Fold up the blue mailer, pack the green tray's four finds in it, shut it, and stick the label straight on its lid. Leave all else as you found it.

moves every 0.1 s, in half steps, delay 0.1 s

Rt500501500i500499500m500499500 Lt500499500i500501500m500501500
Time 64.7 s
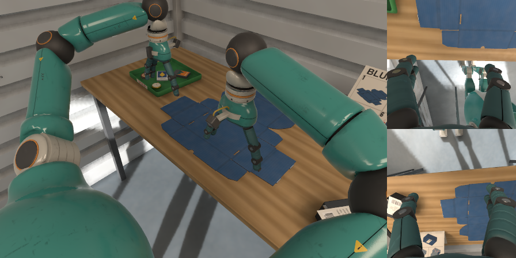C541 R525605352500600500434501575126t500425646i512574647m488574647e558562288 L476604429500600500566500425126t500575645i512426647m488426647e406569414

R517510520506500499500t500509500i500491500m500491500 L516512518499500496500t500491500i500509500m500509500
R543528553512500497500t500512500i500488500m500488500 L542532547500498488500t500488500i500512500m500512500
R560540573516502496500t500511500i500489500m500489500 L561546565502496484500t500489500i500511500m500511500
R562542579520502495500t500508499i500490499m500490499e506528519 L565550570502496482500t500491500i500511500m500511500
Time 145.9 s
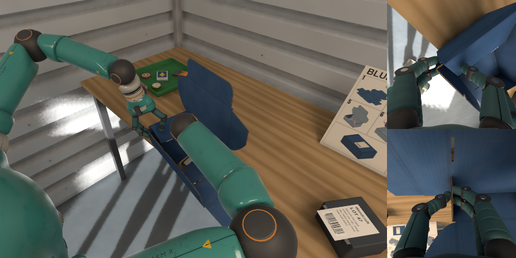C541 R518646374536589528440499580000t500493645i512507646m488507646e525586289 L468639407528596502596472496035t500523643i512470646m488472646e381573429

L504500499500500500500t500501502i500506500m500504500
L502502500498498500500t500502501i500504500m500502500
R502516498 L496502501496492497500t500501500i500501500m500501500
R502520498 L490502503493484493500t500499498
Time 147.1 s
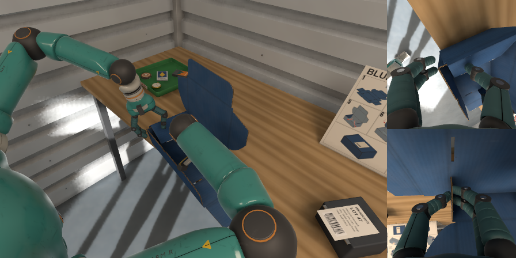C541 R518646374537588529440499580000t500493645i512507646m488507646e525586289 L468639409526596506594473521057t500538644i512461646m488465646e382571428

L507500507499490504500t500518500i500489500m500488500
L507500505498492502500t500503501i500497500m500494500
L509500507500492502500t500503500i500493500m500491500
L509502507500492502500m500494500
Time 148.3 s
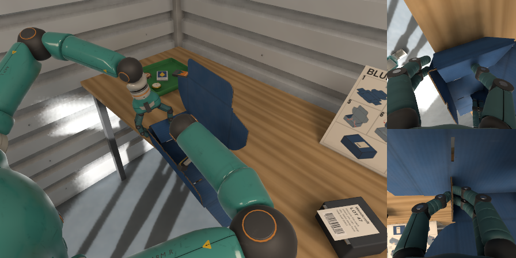C541 R518646374537588529440499580000t500493645i512507646m488507646e525586289 L472639412526596508592473528076t500546646i512454647m488452646e385571428

L507502505501506496500t500479497i500517499m500518499
L507502505501506496500t500478497i500517499m500519499
Lt500481497i500517498m500520498
Lt500489498i500513498m500515498
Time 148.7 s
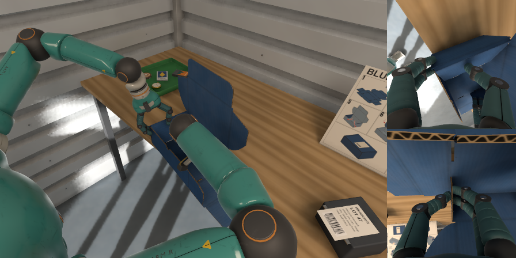C541 R518646374537588529440499580000t500493645i512507646m488507646e525586289 L472639413529595508592470524047t500529644i512466646m488463647e384572428

Lt500495500i500510499m500513499
Lt500499500m500510499
L506502499498500500500t500500501i500506500m500509500
L504504499498512500500t500502501i500503500m500506500
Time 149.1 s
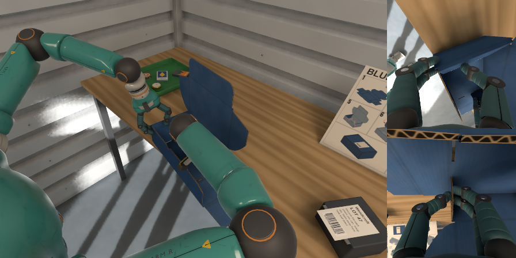C541 R518646374537588529440499580000t500493645i512508646m488507646e525586289 L472639413528596508593471523042t500526644i512469647m488466647e383572429

L502508500498522500500t500503502i500502500m500505500
L500510498500524502500t500505501i500499500m500502500
L500510498500524502500t500500501i500503500
L498510496499524504500t500494499i500505499m500505499
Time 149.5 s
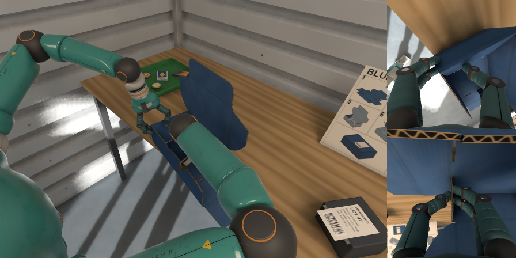C541 R518646374537588529440499580000t500493645i512508646m488507646e525586289 L471640412528596503596471507044t500530645i512470647m488468647e382574430

L498510496499522504500t500486497i500510498m500510498
L498510496499522506500t500479493i500515496m500517496
L498510496501522508500t500479492i500516495m500517495
L500510498501520510500t500481493i500518495m500518495
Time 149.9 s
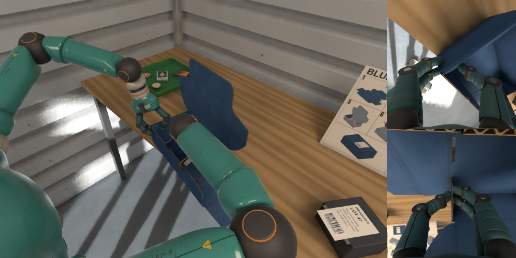C541 R518646374537588529440499580000t500493645i512508646m488507646e525586289 L470642411524597498597476490019t500515641i512478645m488479645e383576430

L502510498502516512500t500488496i500518495m500514496
L502508500501508510500t500492498i500518495m500513497
L504508499501502508500t500493498i500517495
L504508499501500508500t500493499
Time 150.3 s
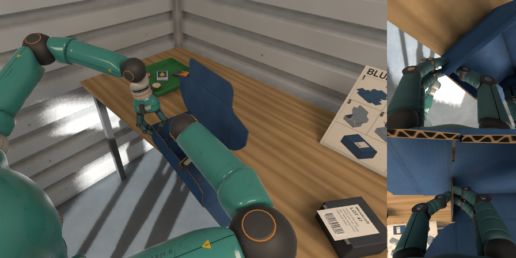C541 R518646374537588529440499580000t500493645i512508646m488507646e525586289 L469643411516599498597484483006t500508640i512485644m488486643e386576429

L504510499499500508500t500492498m500509498e515494494
L504510499499500506500i500514496
L502512500501500506500t500491496i500515495m500509497
L502512500501498508500t500490496i500516495m500510497
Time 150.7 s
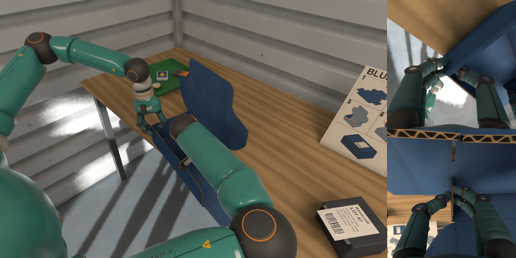C541 R518646374537588529440499580000t500493645i512508646m488507646e525586289 L468643411511599499598489482002t500507641i512487643m488489643e389575428

L502514500502498512500
L502514500502500518500i500514495
L500514502503500520500t500489495m500507497
L500514502502498514500m500506498
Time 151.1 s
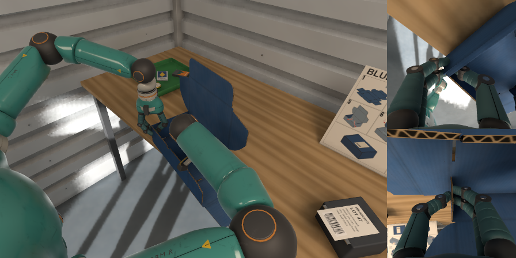C541 R518646374537588529440499580000t500493645i512508646m488507646e525586289 L468643411502600501598498482000t500507642i512489643m488492643e393574427

Lt500488495i500514495m500507498
hold
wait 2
R502520498t500516491i500486494m500487494
R502514498t500506497i500495498m500496498
